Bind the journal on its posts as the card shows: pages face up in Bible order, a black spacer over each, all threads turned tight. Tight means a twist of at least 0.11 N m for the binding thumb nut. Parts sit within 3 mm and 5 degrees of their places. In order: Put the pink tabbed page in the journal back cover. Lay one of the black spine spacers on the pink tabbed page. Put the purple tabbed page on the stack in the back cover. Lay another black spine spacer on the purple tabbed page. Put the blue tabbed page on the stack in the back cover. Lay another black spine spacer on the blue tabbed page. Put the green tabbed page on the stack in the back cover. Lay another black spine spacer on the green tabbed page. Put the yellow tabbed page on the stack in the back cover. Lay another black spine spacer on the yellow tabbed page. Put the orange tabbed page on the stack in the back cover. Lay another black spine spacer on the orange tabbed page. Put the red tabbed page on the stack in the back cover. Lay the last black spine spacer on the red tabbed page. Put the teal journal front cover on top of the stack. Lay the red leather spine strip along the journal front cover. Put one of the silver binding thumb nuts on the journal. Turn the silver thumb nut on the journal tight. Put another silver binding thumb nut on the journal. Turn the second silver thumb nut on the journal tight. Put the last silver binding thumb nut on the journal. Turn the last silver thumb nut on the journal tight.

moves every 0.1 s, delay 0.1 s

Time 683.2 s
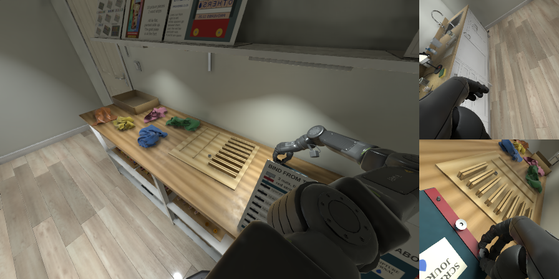C538 R592639377500600500409500541001t515538623i529562626m506545619r490543556l478542551e613566298 L381570216500600500596500471096t515512623i521394624m504394625r487393622l472396602e396554138 E457539

Rt501499499i503500499m501503499
Rt501499499i503501499m501504500
Rt501499499i502502499m501504500
Rt501498500i501503500m501505502r500500501
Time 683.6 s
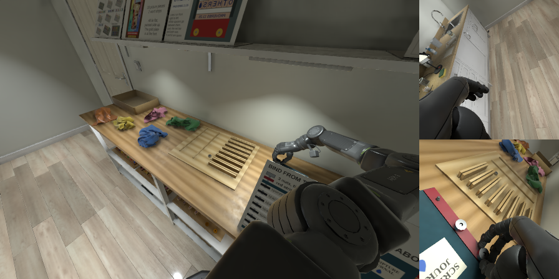C538 R592639377500600500409500541005t514535623i531562625m506547618r490543556l478542551e613566298 L381570216500600500596500471096t515512623i521394624m504394625r487393622l472396602e396554138 E457539

Rt501492501i498507500m501517505r500497503l500499501
Rt500493502i495507501m501522507r500498506l501498505
Ri492506501m501525508r500499504l500499504
Ri492501501m499522507r500500503l500499503
